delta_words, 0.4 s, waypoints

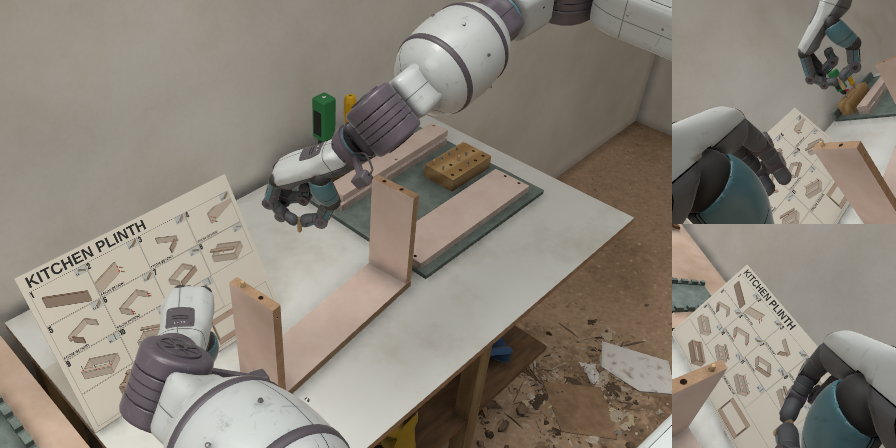R -58 769 939, -5 100 5, -96 -6 29, 0, tips 25 46 132, 28 69 135, 9 56 79. L -187 779 682, -6 92 39, 15 39 -91, 50, tips 21 -23 153, 30 -94 154, 6 -93 155. Base. Camera 1078, 0 63 77, 100 0 0

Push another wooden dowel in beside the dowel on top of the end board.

R left 43 down 12 near 81 ccw 1 tipleft 1t501505498i501495497m500499501 L up 2 tipaway 0 open 1t500500500i500500500 B500500500
